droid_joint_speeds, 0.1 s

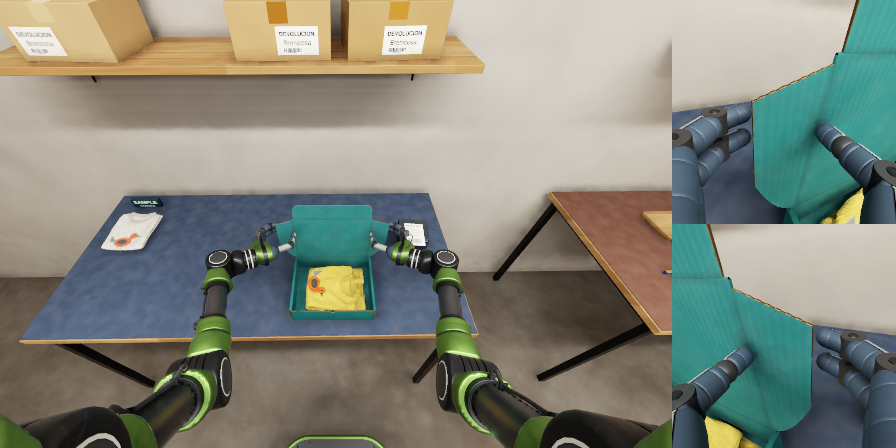R joints 11 19 62 84 -77 0, 735 -156 224, 89 43 -17, 44 -90 0, 53, tips 0 -35 145, 12 35 146, -12 35 146. L joints 14 20 61 84 -79 -1, 734 179 223, 89 -43 -17, -44 -90 0, 55, tips 0 36 145, 12 -36 146, -12 -36 146. Torso joints 749. Base. Head 0 48. Camera 114 0 953, 67 0 -74, 0 -100 0

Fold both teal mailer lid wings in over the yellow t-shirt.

[-0.02, -0.03, 0.04, 0.00, 0.02, 0.01, 0.66, 0.000, -0.038, 0.012, 0.000, 0.013, 0.002, 0.000, 0.013, 0.002, -0.03, -0.04, 0.07, 0.00, 0.03, 0.03, 0.65, 0.000, 0.018, 0.012, 0.000, 0.000, 0.000, 0.000, 0.000, 0.000, 0.000, 0.000, 0.000, 0.00, 0.00, 0.00]
